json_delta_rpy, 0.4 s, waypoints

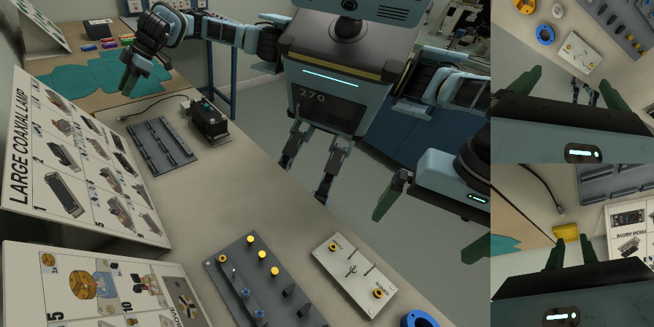R 506 -540 966, 58 -24 -78, 38 92 0, 30. L 617 273 1049, 0 0 -100, 0 -100 0, 110. Base. Camera 912 133 1349, -63 -34 -70, -52 85 6

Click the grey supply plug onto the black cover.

{"right": {"position": {"x": 12.4, "y": -28.8, "z": -69.1}, "rotation": {"roll": -2.7, "pitch": -5.4, "yaw": 5.2}}, "left": {"position": {"x": 0.1, "y": 0.0, "z": -0.2}}, "base": {"forward": -0.1, "left": 0.0, "turn_left": 0.0}}
